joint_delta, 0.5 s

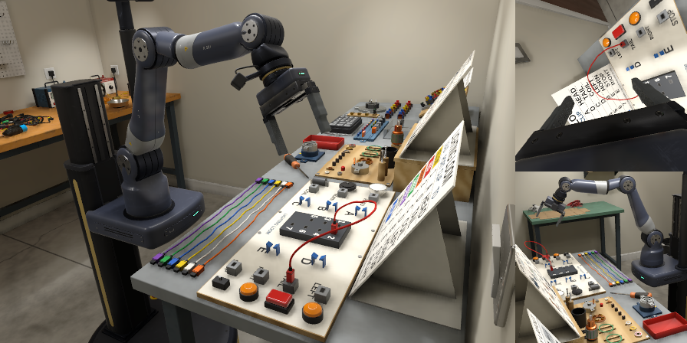R joints 9 31 50 -11 69 -81, 656 -138 297, 47 -25 -85, -82 23 -52, 110. Torso joints 440. Base. Camera 924 -781 511, -46 81 -37, 88 48 -6

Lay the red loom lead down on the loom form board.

R487616313511580453500 B500500500
